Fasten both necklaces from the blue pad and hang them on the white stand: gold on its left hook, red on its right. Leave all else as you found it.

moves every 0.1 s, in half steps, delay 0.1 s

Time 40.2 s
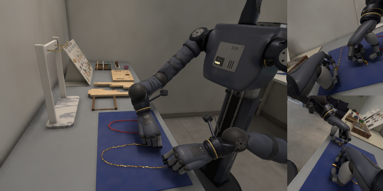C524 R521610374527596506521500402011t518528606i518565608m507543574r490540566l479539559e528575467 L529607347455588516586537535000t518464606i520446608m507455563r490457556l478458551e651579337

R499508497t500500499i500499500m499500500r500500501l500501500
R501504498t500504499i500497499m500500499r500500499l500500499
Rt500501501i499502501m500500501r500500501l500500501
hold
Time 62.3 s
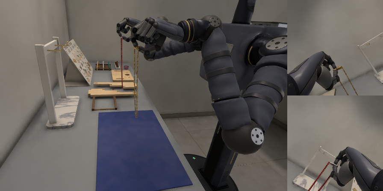C524 R475519443437572472430432481000t518536606i519554608m506545563r490542556l478542551e516549526 L495519370432573491570568520000t518464607i519446608m507455563r490456555l478458550e570564335

R494500504 L492500508
R483502508498500499500 L480502515502502501500
R471504516496498498500 L466502527504504502500
R461504520 L453502536504506502500
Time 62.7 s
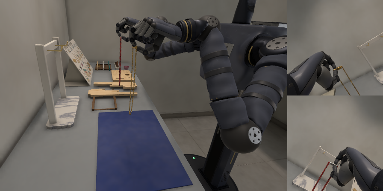C524 R473519443437573472430432481000t518536606i519554608m506545563r490542556l478542551e517549527 L493519371432573492570568520000t518464607i519446608m507455563r490456555l478458550e568564336

R452504525494498499500 L442504547504508502500
R446504529494496499500 L435506554505508502500
R443504530494496499500 L431504557505508502500
R441504529494496499500 L429504556506508501500t499490496i503513490
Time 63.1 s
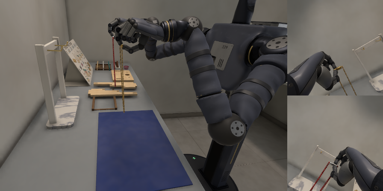C524 R462520449439572467429432482000t518536606i519554608m506545563r490542556l478542551e522550535 L479520382431572499571568519000t518464607i519446608m507455563r490456555l478458550e560563346

R441506529494496499500t500503499r500501499 L430506554508508501500
R441506529494496499500t500504498i501495497 L430506554507510503500e472480525
R444504528494496499500i501496497 L430504554505510504500e473466508
R444504528494498499500 L433504553505508502500e470454500
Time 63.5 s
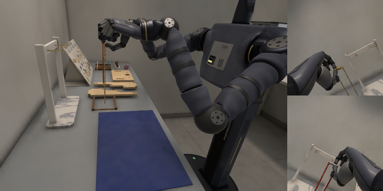C524 R450521454441571463429432482000t518536606i519554608m506545563r490543556l478542551e523550538 L465521393431572506572567517000t517464607i519446608m507455563r490456555l478458550e554561352

R449504526494498499500i501495497 L441504548505508502500e473450497
R458502521495498498500t500503499i501496498 L450504539505506502500e479462504
R469502515496498498500 L461502529505504502500e484480512
R478502510 L473502521504504502500
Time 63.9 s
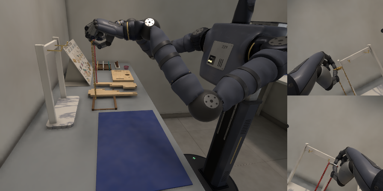C524 R439522460442570458428432484000t518536606i519554608m506545563r490543556l478542551e524548539 L452522404430571512572568516000t517464607i519446608m507455563r490456555l478458550e548551353

R486500507497500501500t500504498i500495497 L484500512t501492497i503511491
R494500504 L491500505t501495498i502508494
L497498503t501496498i502507495
L499498502502500501500
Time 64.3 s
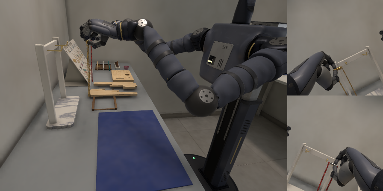C524 R435523461443570457428432485000t518536606i519554608m506545563r490543556l478542551e524548539 L447523407430570514572568515000t517464607i519446608m507455563r490456555l478458550e546550356

hold
L503500499i500506496
hold
hold
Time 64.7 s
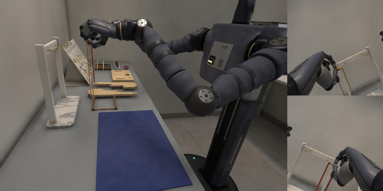C524 R435523461443570457429432485000t518536606i519554608m506545563r490543556l478542551e524548539 L447522408430570515571568516000t517465607i520446608m507455563r490456555l478458550e546550356

hold
hold
R500498500 L500500500
hold
